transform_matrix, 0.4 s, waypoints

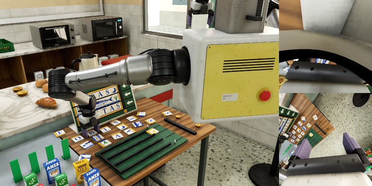R 507 -60 544, 21 0 -98, 0 -100 0, 94. L 409 532 15, 0 0 -100, 58 -82 0, 61. Base. Camera -724 388 697, 92 -10 -39, -12 -99 -2
right matrix: 0.979 0.001 0.205 0.507 0.001 -1.000 0.001 -0.060 0.205 0.000 -0.979 0.544; gripper: 0.094
left matrix: 0.817 0.577 -0.004 0.409 0.577 -0.817 -0.005 0.532 -0.006 0.001 -1.000 0.015; gripper: 0.061
base: 0.000 0.000 0.000

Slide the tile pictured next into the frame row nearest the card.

right matrix: 0.979 0.001 0.205 0.507 0.001 -1.000 0.000 -0.060 0.205 0.000 -0.979 0.544
left matrix: 0.817 0.577 -0.003 0.409 0.577 -0.817 -0.004 0.532 -0.004 0.002 -1.000 0.015; gripper: 0.040
